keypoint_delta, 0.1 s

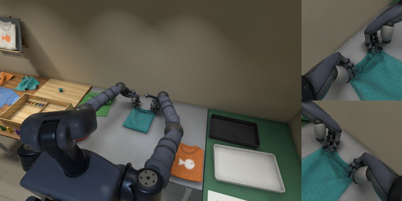R -7 986 840, -28 93 -24, -3 24 97, 0, tips 17 44 122, 22 58 126, 4 57 124, -13 52 121, -28 55 109. L -123 986 883, 11 92 -36, -60 -23 -77, 0, tips 15 -41 124, 22 -56 126, 4 -55 125, -13 -50 122, -27 -51 109. Base. Camera 1020, -1 72 69, 100 2 0

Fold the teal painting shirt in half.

R500500500t499507497i498492497m500500499r500504501l500504500 L500500500t500497499i499503499m500500499r500496500l500496501 B500500500
